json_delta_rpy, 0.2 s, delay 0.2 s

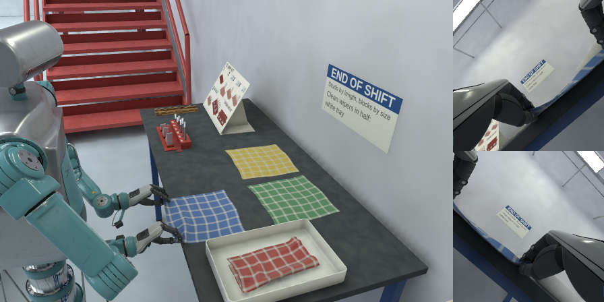R 420 -99 13, 85 0 -53, 53 0 85, 0, tips 16 38 125, 23 50 126, 4 47 125. L 421 111 13, 85 0 -53, -53 1 -85, 0, tips 15 -41 125, 20 -53 126, 3 -47 125. Base. Camera 267 -973 834, 30 82 -49, 94 -33 2

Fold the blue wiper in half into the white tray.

{"right": {"position": {"x": 2.3, "y": 0.2, "z": 10.6}, "rotation": {"roll": 0.0, "pitch": 0.9, "yaw": 0.0}}, "left": {"position": {"x": 1.6, "y": -0.9, "z": 10.7}, "rotation": {"roll": -0.1, "pitch": 1.3, "yaw": 0.0}}}
